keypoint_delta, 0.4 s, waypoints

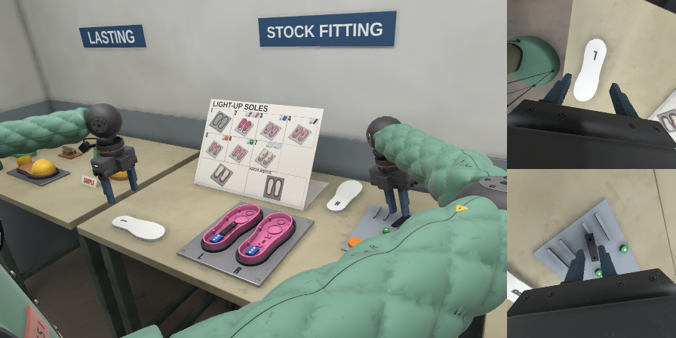R 337 530 824, 20 97 -13, 57 -22 -79, 26. L -401 460 898, 0 100 0, 50 0 87, 71. Base. Camera 574, -3 42 91, 100 8 0

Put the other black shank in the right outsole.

R500519500509498494508494495 L500500500 B500500500
